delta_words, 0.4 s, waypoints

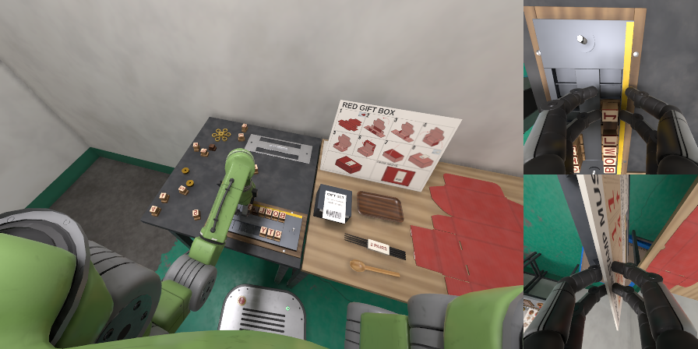R 656 430 -214, 34 93 -15, 0 16 99, 0, tips 18 -7 146, 18 7 146, -18 7 146, -18 -6 146. L -65 683 335, -2 100 0, 29 0 96, 39, tips 19 28 147, 18 -27 147, -18 -21 143, -18 19 143. Base. Head 8 55. Camera 1547, 0 82 57, 100 0 0

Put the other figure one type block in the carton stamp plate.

R left 1 up 2 tipaway 0 open 1t500525485i499464476m499465478r499537472 L up 9 open 1t500501500i500500500m500493503r500508503 B500500500
